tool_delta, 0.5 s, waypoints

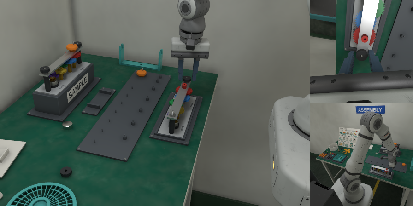R 117 484 914, 1 100 0, -100 1 2, 32. Base. Camera 568, 2 54 84, 100 -3 0

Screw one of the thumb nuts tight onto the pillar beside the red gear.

R500500500500499373500 B500500500
